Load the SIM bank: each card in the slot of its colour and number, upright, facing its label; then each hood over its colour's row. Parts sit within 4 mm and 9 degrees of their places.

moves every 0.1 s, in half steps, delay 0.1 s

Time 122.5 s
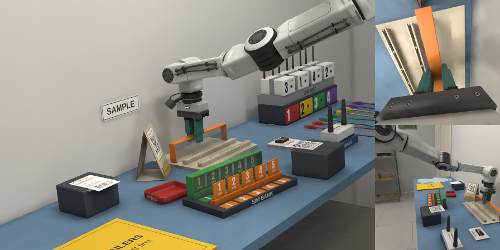C514 R494638736500600500423500564024e548559676

R501472498500500500504e489488488
R501452496
R500434492
R505420478
R511416457
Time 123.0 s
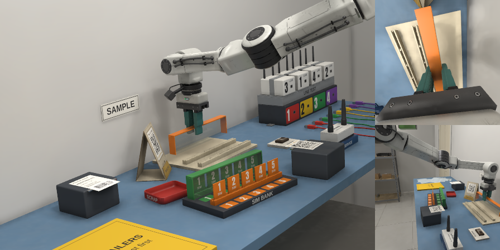C514 R494629735500600500423500564024e546556672

R519426433500502500500
R523440415e491500396
R527458402499504497500
R529470394499504497500
R530484390501506498500
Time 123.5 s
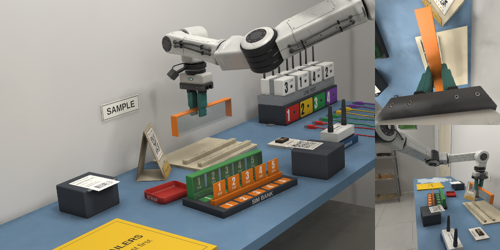C514 R499611718499600500424499565024e543556648

R530492390501506498500
R530498390501506498500e534518398
R530500390499504497500e540514399
R529500388499506497500e545512403
R529500388500506500500e552512407
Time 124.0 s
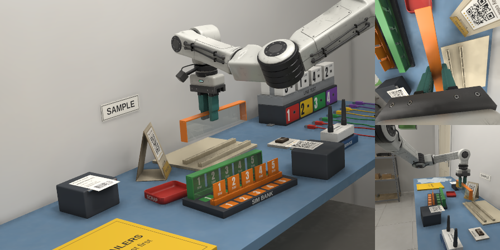C514 R507609690500600500427499569024e552561620

R529500388500506500500e556506409
R530500390e553484405
R530502390501504498500e556478409
R530504390501504498500e564488417
R529510394501504498500
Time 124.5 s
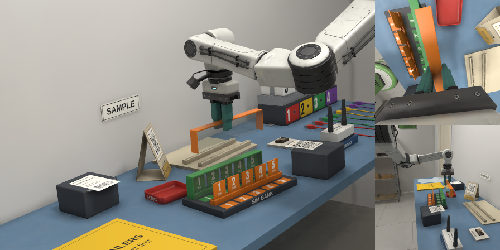C514 R516610661499600500431500572024e566560596

R526514397
R524520411
R520528429
R513542454
R506550475
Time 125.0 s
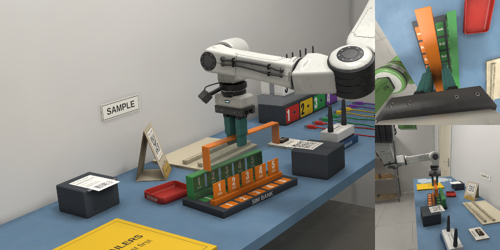C514 R523614637500600500432500573024e584562581

R502554492
R501550498
R500538500
R500524500
R500512500
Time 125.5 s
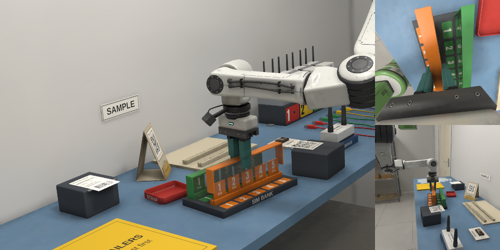C514 R523627633500600500432500573024e588567582

hold
hold
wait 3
R501498503
hold
hold
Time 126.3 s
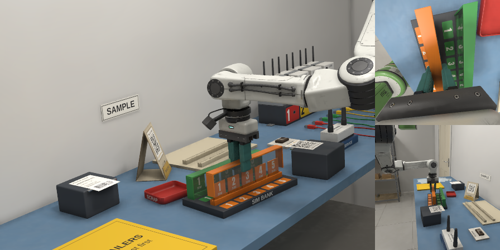C514 R523629633500600500432500573024e589568582

hold
R500500500
R500504500
R502508501500502500500
R502510501
R500510500
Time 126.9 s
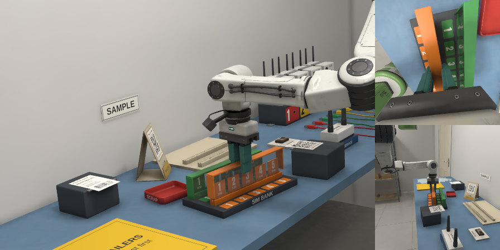C514 R523630634500600500432500574024e589568583

R500510500
R500510500
R500510500
R500510500
R500510500
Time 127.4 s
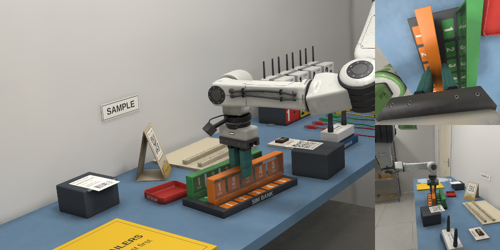C514 R523633633500600500432500574024e589569583

R502506501
R502502501
hold
hold
R500500500500500500516
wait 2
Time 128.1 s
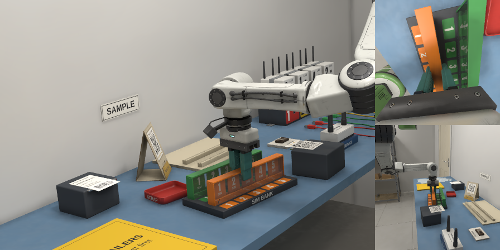C514 R523635634500600500433500574024e589570584

hold
hold
hold
R500492500
R500480500
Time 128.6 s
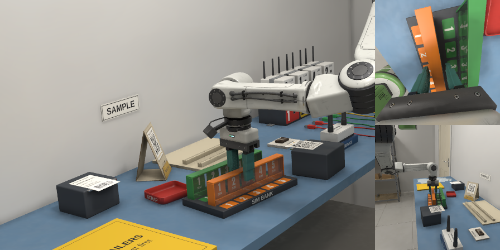C514 R523635634500600500432500574040e589570584

R501460498
R501438498
R503420490
R507412479
R511418459e513454466
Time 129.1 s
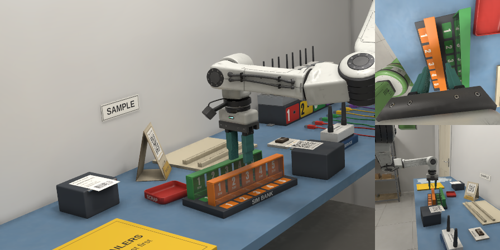C514 R524620632500600500432500574040e588565581

R517432440
R520452431
R520472429
R517484440
R513492458
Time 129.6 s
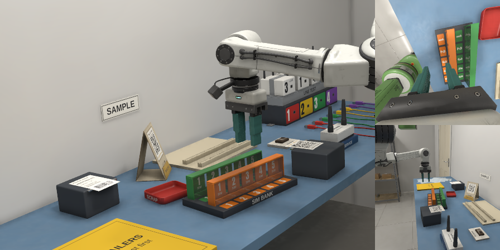C514 R528607616500600500432500574040e596556572

R507496477
hold
hold
R500500500
hold
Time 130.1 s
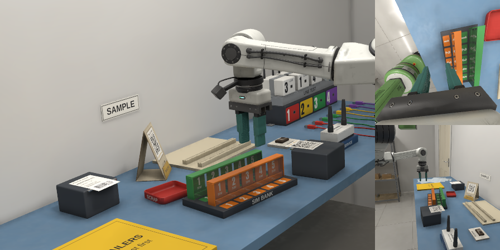C514 R530606612500600500433500574040e601555570

hold
hold
hold
hold
hold
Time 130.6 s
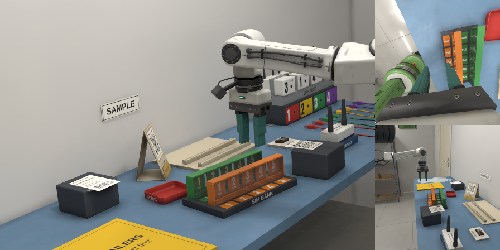C514 R530606612500600500432500574040e601555570

done
